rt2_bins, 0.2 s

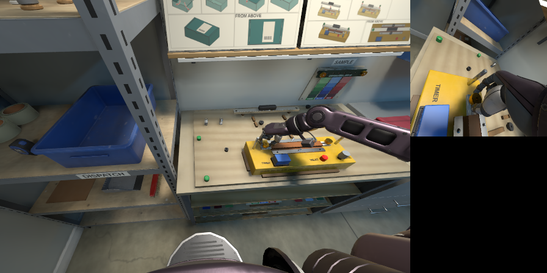R 453 -278 106, 0 -1 -100, 56 83 0, 8, tips 8 26 105, 18 56 106, 5 37 58, -8 34 52, -18 35 47. Base. Camera 129 -8 543, 66 -4 -75, -7 -100 0

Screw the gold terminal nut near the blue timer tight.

0 128 128 128 128 128 128 255 128 128 128 127 128 128 128 128 128 128 128 128 128 128 128 128 128 128
